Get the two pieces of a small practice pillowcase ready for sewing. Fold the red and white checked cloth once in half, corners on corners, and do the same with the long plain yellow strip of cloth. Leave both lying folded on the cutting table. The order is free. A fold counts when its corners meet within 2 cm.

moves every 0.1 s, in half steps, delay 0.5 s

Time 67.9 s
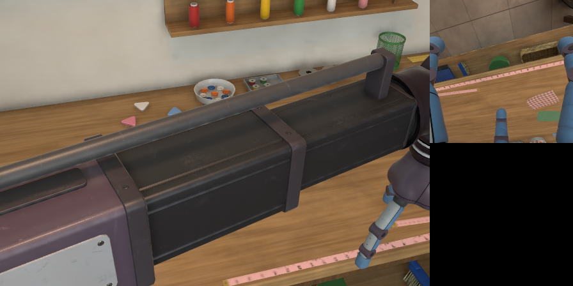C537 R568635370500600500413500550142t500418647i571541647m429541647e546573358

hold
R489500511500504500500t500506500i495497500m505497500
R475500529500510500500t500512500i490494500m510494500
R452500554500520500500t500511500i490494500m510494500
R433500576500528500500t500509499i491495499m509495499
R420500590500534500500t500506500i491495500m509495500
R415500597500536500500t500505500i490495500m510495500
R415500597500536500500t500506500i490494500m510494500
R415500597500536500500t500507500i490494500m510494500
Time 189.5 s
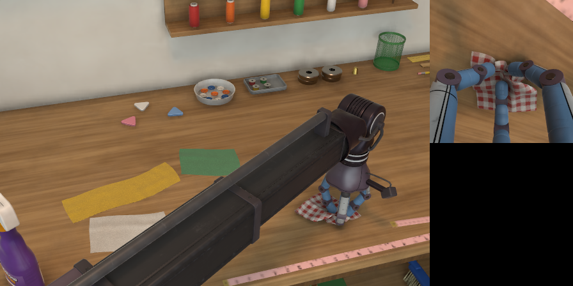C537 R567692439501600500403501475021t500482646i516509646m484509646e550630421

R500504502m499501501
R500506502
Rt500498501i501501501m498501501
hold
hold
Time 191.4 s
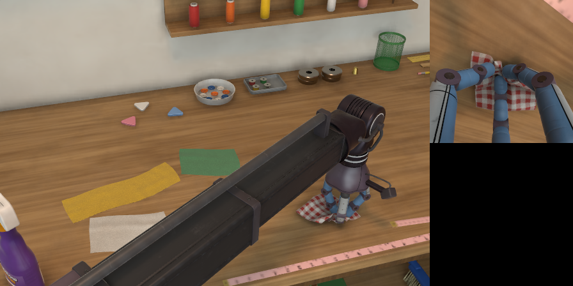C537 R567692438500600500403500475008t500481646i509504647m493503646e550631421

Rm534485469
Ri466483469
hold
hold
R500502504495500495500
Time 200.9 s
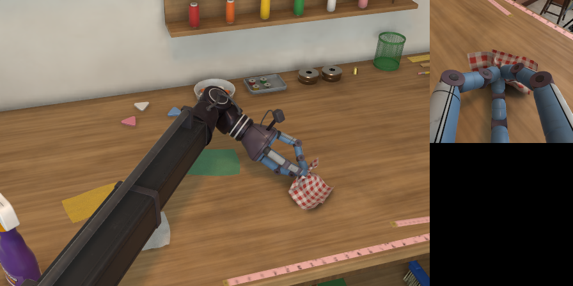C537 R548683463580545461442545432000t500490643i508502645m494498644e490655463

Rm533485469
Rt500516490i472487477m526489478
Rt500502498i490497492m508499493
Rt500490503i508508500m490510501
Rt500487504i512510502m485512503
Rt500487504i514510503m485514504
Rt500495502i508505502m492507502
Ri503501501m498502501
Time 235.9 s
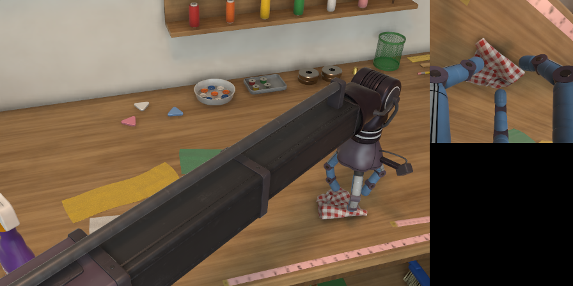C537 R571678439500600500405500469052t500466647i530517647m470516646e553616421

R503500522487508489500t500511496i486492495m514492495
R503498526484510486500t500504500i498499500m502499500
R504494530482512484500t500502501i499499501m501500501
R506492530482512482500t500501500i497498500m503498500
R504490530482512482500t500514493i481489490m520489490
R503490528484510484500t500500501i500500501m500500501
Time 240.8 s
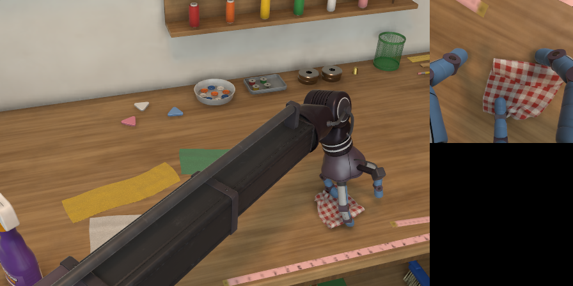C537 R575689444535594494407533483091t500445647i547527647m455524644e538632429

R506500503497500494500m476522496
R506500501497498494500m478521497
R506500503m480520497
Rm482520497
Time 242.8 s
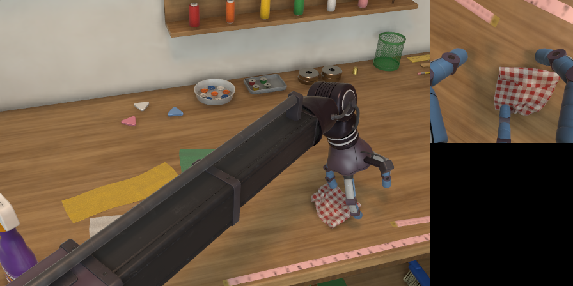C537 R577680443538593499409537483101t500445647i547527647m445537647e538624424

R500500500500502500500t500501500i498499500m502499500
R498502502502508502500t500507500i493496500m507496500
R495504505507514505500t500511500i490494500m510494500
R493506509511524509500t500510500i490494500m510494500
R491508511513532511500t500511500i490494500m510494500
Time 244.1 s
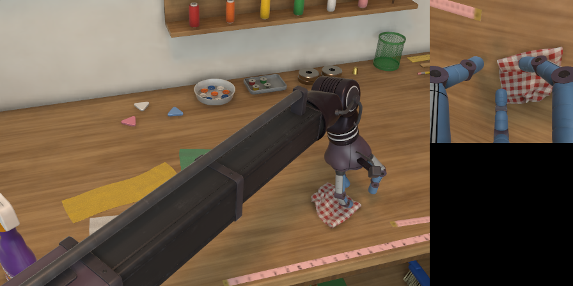C537 R575682445530595499406530515048t500468647i527516647m472516647e540623427

R489506513508540513500t500502500i496497499m504498499
R489504511507540511500t500516492i480488488m520488488
R489504513505540511500t500503499i497498499m503498499
R488504514505538511500t500495503i507504504m494503504
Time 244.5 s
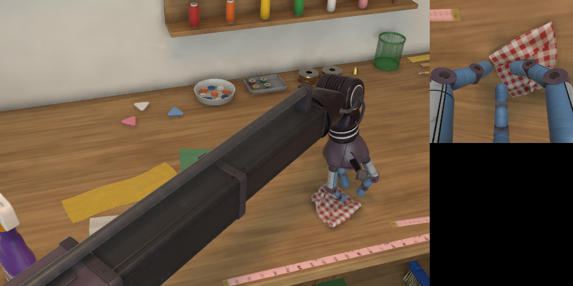C537 R572683448522597500411521540023t500480645i516509645m483510645e542623429

R489502513505538511500
R489502511503540512500
R489502511504540514500
R489502513502538514500i501501500
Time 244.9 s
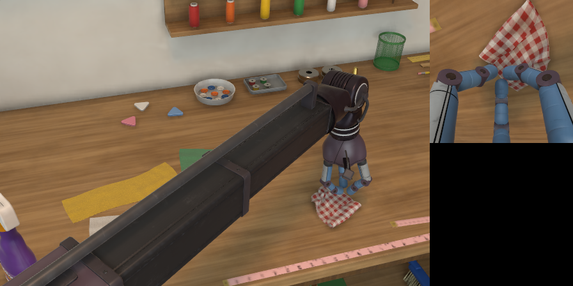C537 R570684450515599500423512563001t500490642i506503641m493504641e545623431

R491502511501532510500
R493500509501524506500
R496498502500514504500
R498498500
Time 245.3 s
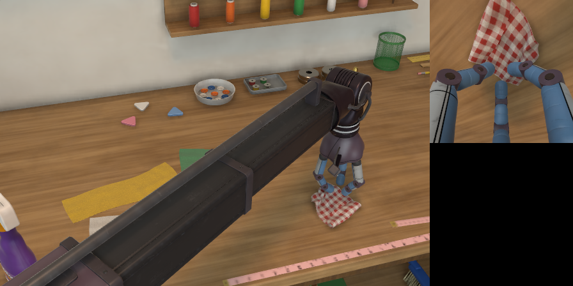C537 R568684453507600500441504581021t500481647i516509647m484509646e547623434

R500500500
hold
hold
R498500502500496500500
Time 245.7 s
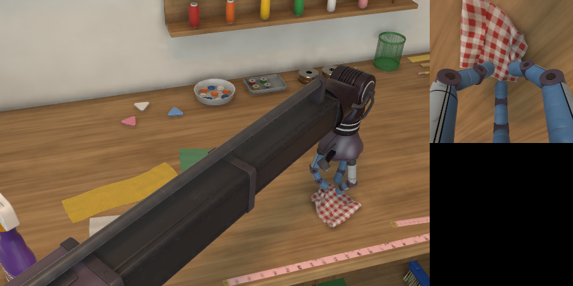C537 R566685454501600500458500591022t500481647i517509647m484509647e549623436

R496500502500490500500
R493500505500482500500
R491500505500478500500
R491500505500478500500
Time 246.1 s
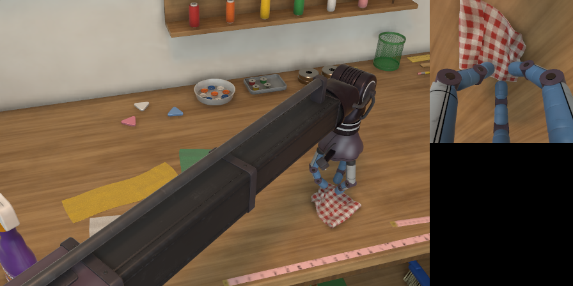C537 R566685454500600500459500591022t500481647i517509647m484509647e549623436

R492500503500484500500
R496500500500490500500
hold
hold
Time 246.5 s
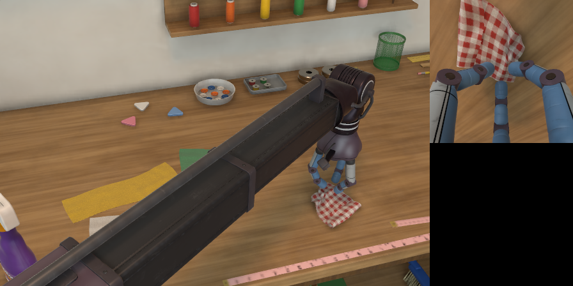C537 R565685455500600500452500588022t500481647i517509647m484509647e549623436

hold
R500504502
R500518502e500518500
R500532500e500532500
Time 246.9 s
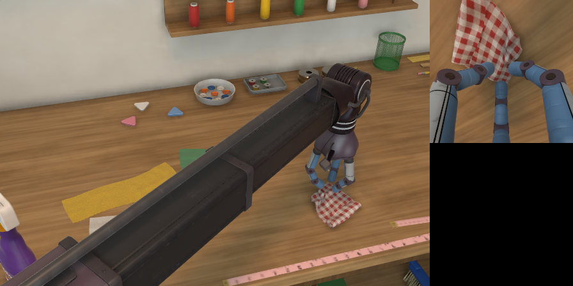C537 R564685456500600500444500583022t500481647i517509647m484509647e547623437

R500542500e500542500
R500534500e500534500
R500520500e500520500
hold
hold
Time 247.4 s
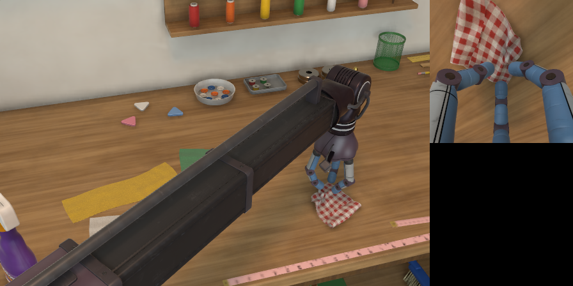C537 R564686456500600500444500583022t500481647i517509647m484509647e547624437

hold
Rt500504500i497498500m503498500
hold
Rt500504501i497498501m503498501
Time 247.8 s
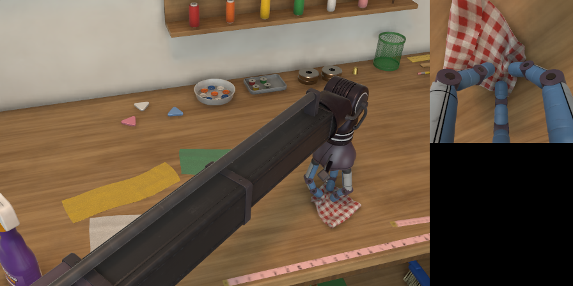C537 R564692455500600500444500583021t500482646i516510646m484509646e547630437

Rt500503501i497498501m503499501
Rt500503501i497498501m503499501
Rt500504500i496497500m504498500
Rt500504500i496497500m504498500
Rt500504500i496498500m504498500
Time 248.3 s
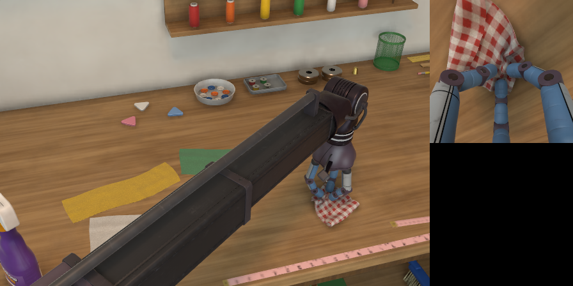C537 R564692455500600500444500583014t500486646i513508646m487507646e547630437

Rt500499500i496498500m503498500
Ri500499500m504498500
Rm504498500
Rt500501500i498499499m502500499
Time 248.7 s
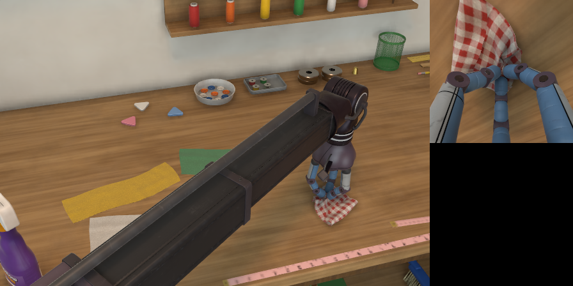C537 R564692455500600500444500583004t500491646i509505646m491505646e547630437

Rt500505498i493497496m505498496
Rt500508496i488494494m510495494
Rt500509496i487493493m512494493
Rt500509496
hold
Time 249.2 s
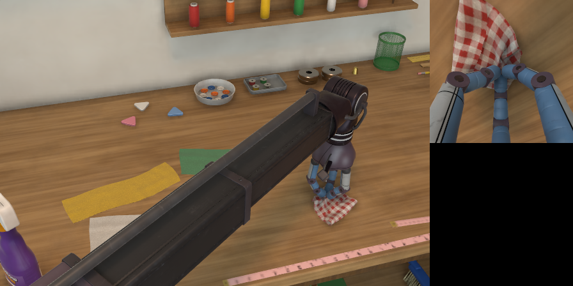C537 R564692456500600500444500583001t500491646i509505646m494503646e547630437

hold
R502502500504500504500
R504500496509498509500
R505498491516496514500
R507496487520496520500
R508492485525496521500i487492492
R506488485525496521500
R506484485525496521500
R504478485525496521500
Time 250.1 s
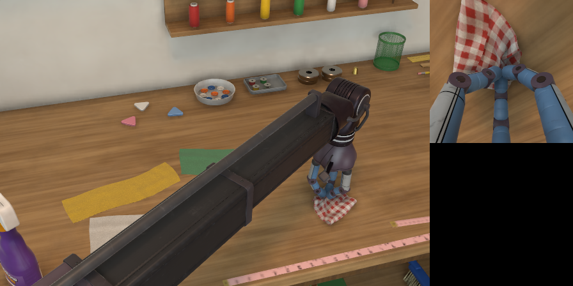C537 R564692455498600503443497582000t500492646i508505646m494503646e549630435

R506476485527496521500
R506472485527496521500
R506470485525496521500
R507466487525494521500
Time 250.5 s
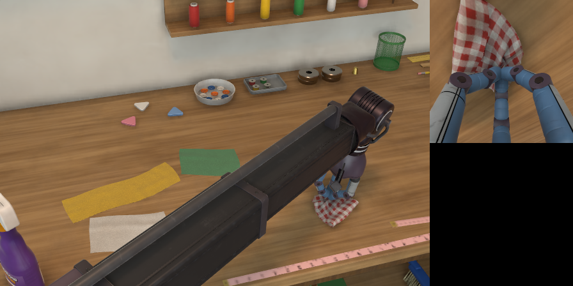C537 R565690453485598517443478579000t500493646i505503645m495503646e556630425

R507464487525496521500
R505462487527496521500
R506458485527496521500t500502499i496498499m504498498
R504456485527496521500t500501499i498499499m503498498
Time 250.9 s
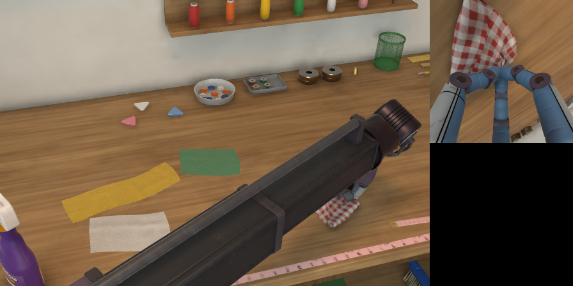C537 R565686451472591532445458572000t500493646i506503645m495503646e563630415

R506452485527496521500m503498498
R505450487526496519500i497498498
R505456489522498518500
R503466492516498512500t500503499
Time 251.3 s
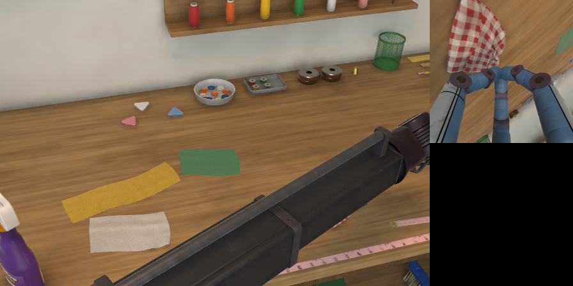C537 R566679449460580545450440562000t500493646i506503645m495503646e571630406

R502480496509500507500
Rt500501500i500500501m501500500
Rt500504500i497499500m502499500
Ri497498500
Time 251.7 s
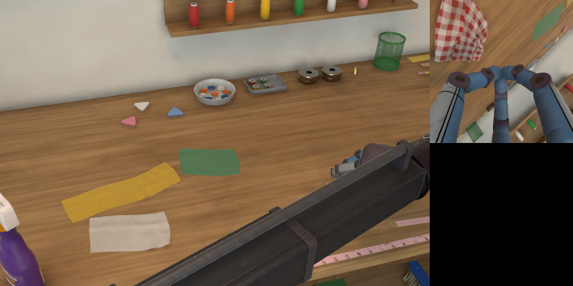C537 R566670447449565557457424549000t500491646i507504646m494503646e577630398

R500500500t500504498i495497497m506497497
Rt500504498i494496497m507496497
Rt500505498
hold
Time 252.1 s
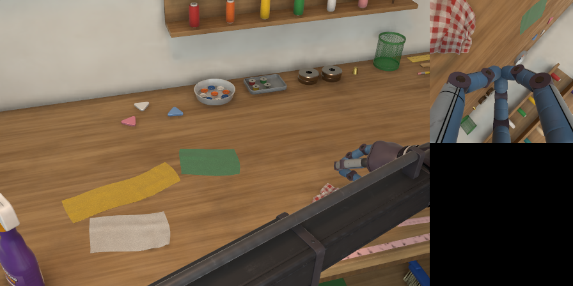C537 R566666446445557561461418542000t500491646i507504646m493503647e579630394

Ri494497497
Rm507496496
Rm506496496
R500500500
R498512502496500496500t500500498i498499497m502498497
R497526506487502489500t500490499i508504499m492504499
R494546515476502483500t500482500i516509500m484509500
R492560519467504476500t500483500i516509500m484510500
R491566523462504472500t500490500
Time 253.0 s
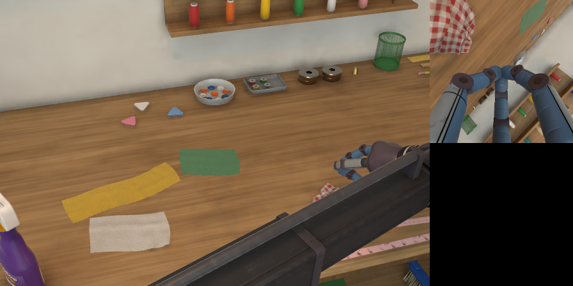C537 R566666446446557561461418542000t500492647i507504647m494503648e579630394

R490566521462506470500i505503500
R490558521462506468500
R490552521462506468500
R488544522460506468500
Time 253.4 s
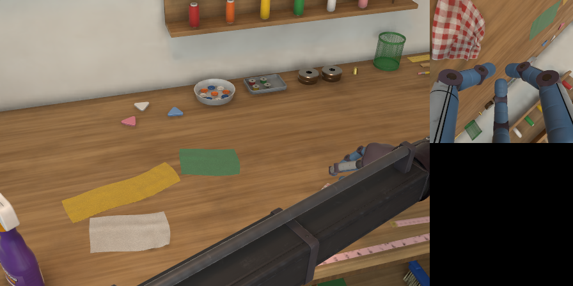C537 R566671447451567555456426551022t500479647i516509646m484509647e577630397

R489538523462508468500
R489530523462508468500
R490522521464506468500
R490512519468506472500
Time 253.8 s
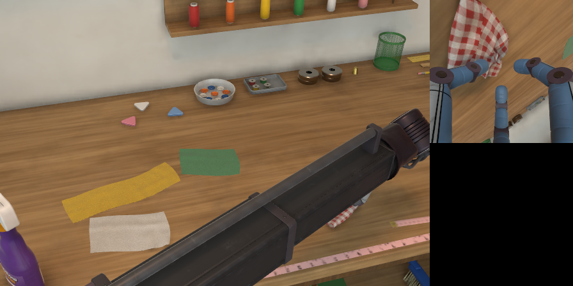C537 R565684451467587537447450568038t500473647i523513646m477514646e568630410

R492508519475504477500
R496504515486502488500
Rt500497501
R500502502500500500500
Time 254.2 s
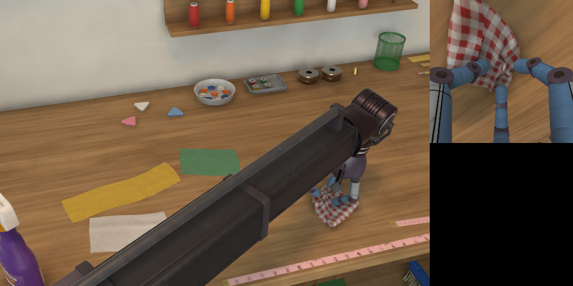C537 R564690454487598515443480580037t500475646i524513646m476514646e556630425

R500502502t500498501
Rm499501501
Rt500501500i498500500m502499500
R500502502t500508497i490495496m510495496
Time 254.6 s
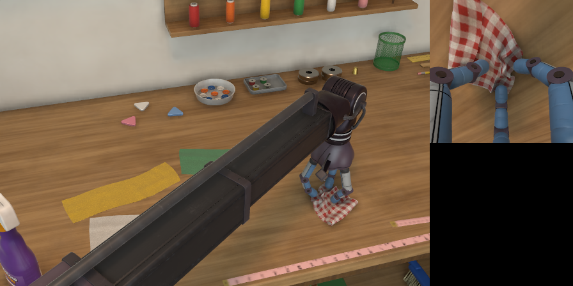C537 R563692456500600500444500583037t500473646i523513646m477513646e547630437

Rt500515494i481490491m518490491
Rt500518492i478488488m521488488
Rt500513495i484491492m515491492
Rt500508498m509495497
Rt500487507i513508509m490507509
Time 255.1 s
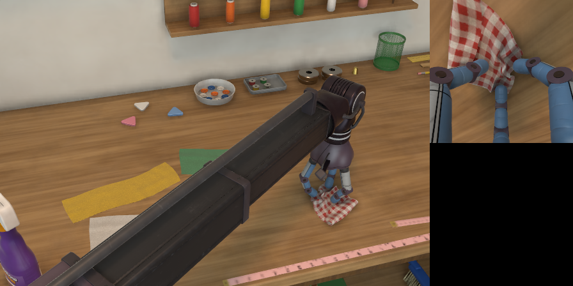C537 R563692456500600500444500583037t500473646i523512646m477513646e546630437

Rm492506508
Rm495504506
Rm500500502
Rm503498501
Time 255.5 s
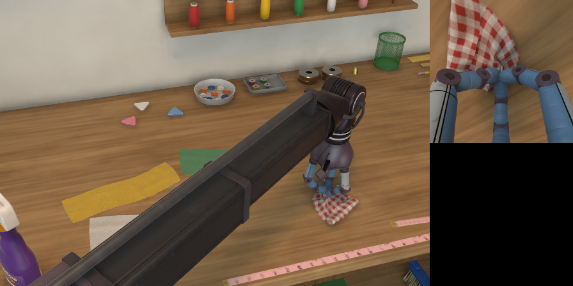C537 R563692456500600500444500583000t500490640i505502638m495502637e546630437

Rm503498501
Rm504498501
Rm504498501
Rm504498501
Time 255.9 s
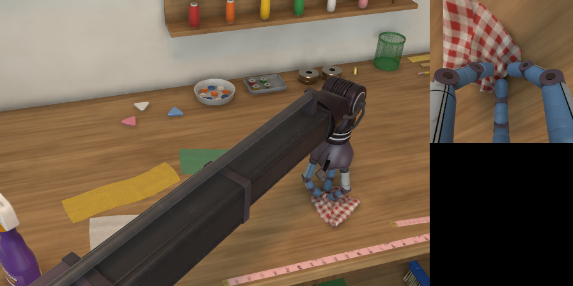C537 R563692456500600500444500583019t500480645i516509646m488507646e547630437

Rm504498501
Rm504498501
Rt500501500i497499499m503499498
Rt500509497i487493494m511494492
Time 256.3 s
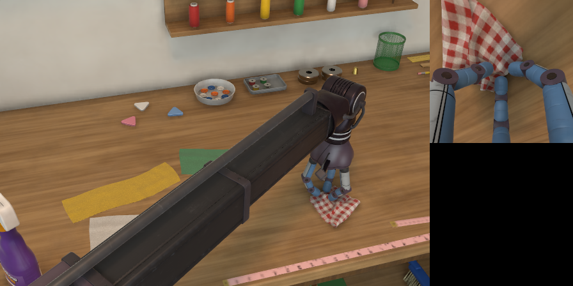C537 R563692456500600500444500583017t500480646i517509646m492504646e547630437

Rt500516493i479488488m518490485
Rt500516492i480489487m518490484
Rt500513494i483489489m515493488
R500500500m508496494
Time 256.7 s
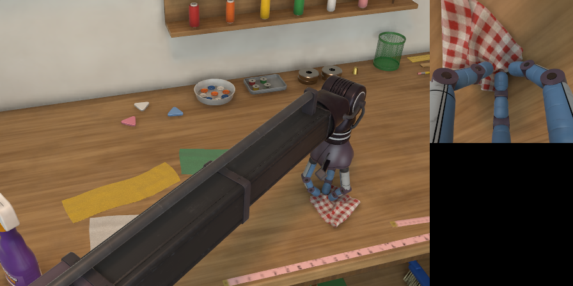C537 R563692457500600500444500583012t500479646i517509646m498501646e547630437

Ri493493494m500500502
Rt500507497i493492495m500500503
R500492500t500509496i492491494m500500502e500492500
R500478500t500512495i490489493m501500500e500478500
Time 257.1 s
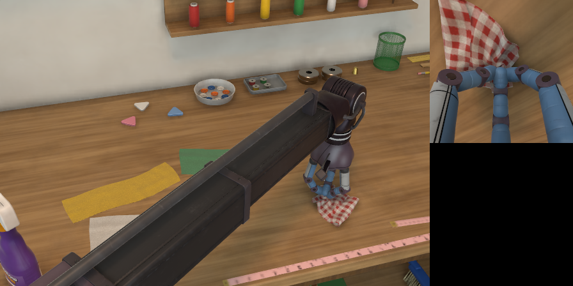C537 R563692456500600500444500583006t500488642i505507642m511493637e547630437

R500462500t500513494i490489492e500462500
R500456500t500514494i489488492e500456500
R500462500t500515493i489486492e500462500
R500516500t500514493m500501501e500498500
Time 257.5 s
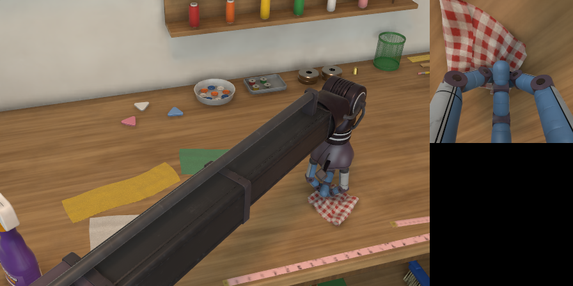C537 R563692456500600500444500583006t500493642i498504638m519489631e547630437

Rt500494504i517500511m476516517e500530500
Rt500493504i518501511
Rt500495503i517500510
hold
